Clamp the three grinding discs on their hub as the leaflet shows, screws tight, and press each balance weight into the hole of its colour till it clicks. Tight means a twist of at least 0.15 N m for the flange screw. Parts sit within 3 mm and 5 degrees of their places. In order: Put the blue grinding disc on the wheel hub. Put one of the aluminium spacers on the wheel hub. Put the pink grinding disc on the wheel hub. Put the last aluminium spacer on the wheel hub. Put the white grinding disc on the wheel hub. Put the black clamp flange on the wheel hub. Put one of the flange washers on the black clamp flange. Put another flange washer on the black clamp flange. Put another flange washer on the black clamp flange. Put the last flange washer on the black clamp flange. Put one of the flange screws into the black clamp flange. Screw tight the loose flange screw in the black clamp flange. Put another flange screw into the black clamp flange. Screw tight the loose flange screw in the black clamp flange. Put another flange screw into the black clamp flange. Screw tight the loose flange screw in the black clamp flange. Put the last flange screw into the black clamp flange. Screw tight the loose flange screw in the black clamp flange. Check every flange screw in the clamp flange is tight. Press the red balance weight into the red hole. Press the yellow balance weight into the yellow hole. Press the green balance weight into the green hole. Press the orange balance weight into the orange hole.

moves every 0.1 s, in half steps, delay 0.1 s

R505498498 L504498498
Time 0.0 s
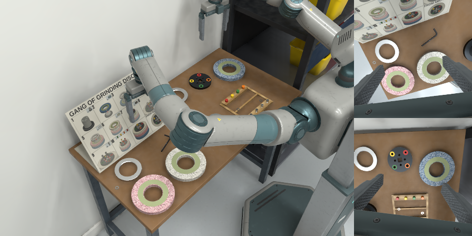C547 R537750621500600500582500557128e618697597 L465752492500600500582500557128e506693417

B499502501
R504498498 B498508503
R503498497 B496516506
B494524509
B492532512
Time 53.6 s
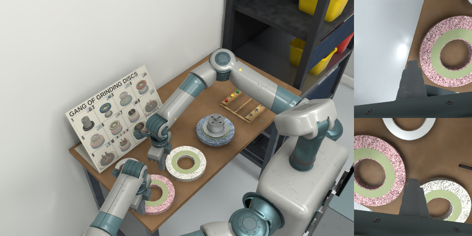C547 R477810466500600500535500594000e538716519 L459809417500600501535499594000e440738334

R503548495 L503550504
R499536493 L505536507
R498520486 L509520513
R497506480 L511506519
R495500479 L511500519
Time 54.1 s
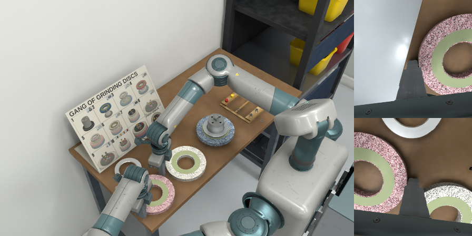C547 R476818464501600500535499594000e535721517 L460818418500600500534500594000e439742337

L512500520500500500500
R495500479496498503500
hold
hold
R497476480 L511476519
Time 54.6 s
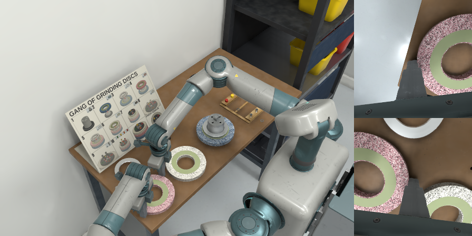C547 R476818464501600502535497594000e535721516 L460818418499600497534503594000e439742339

R499452484 L515452523
R513424500e525454517 L527426540e494464529
R534412517494502504500e520464517 L545412557e492456556
R548410533e559444548 L560410573507504499500e490454578
R555414541493502505500 L566414583e492454590
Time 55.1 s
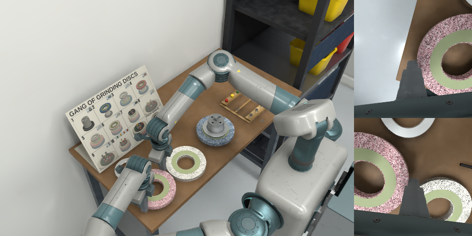C547 R479809467502600503535496594000e538714519 L462809422499600497534503594000e438737343

R559418548 L568418588508504497500
R561424549492502503500 L571424590
R564432550 L575430592508504497500
R567440554492502503500e586474557 L577438595
R569450558 L580450599
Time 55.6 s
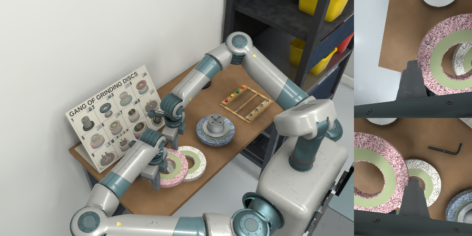C547 R492793482501600503537497593000e555704531 L474794437499600496536504593000e437728364

R572458561494502504500 L583460602508504497500
R573470564 L584470605
R572480566494502504500e599506552 L585478606
R572486566492502503500e599510548 L586484604508502497500
R573490564e601514544 L588488605
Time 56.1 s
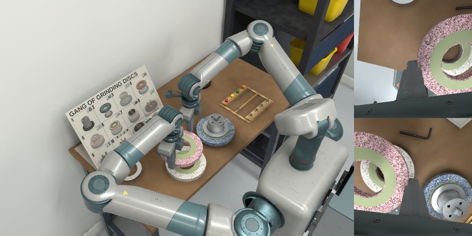C547 R508787500501600503539497592000e576700544 L489787455499600496538504592000e441722389

R575492565493502501500e601516540 L586490604510504498500
R575492565495502502500e603522536 L586492604
R573492564e605520531 L586492604
R573492564495502502500e604524526 L586492604510502498500
R573494564e604524521 L586492604
